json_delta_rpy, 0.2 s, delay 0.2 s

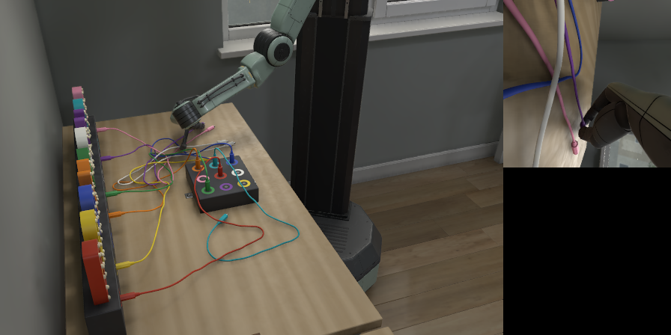R 236 -412 22, -76 29 -59, -39 -92 5, 0, tips 19 43 149, 21 69 151, 8 53 79, -14 50 71. Base. Camera 1710 185 840, -82 -22 -53, -26 97 -1

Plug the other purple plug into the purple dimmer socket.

{"arm": {"position": {"x": 0.3, "y": 0.6, "z": 0.8}, "thumb": {"thumb_x": -0.1, "thumb_y": 1.4, "thumb_z": 0.1}}}
